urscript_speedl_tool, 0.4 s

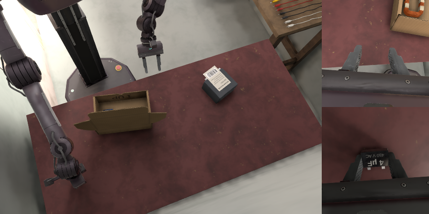R -314 1135 97, -9 99 -6, -56 0 83, 46. L -1 1056 578, 14 79 -60, -97 0 -23, 51. Base. Camera 1975, 3 94 35, 100 -3 0

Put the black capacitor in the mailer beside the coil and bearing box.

speedl(in_tool([0.028, 0.100, -0.149, 0.03, 0.00, -0.25]), a=5) # right
rq_move(159) # right
speedl(in_tool([-0.001, 0.000, -0.001, 0.00, 0.00, 0.00]), a=5) # left
rq_move(138) # left
set_base([0.000, 0.000, 0.000])
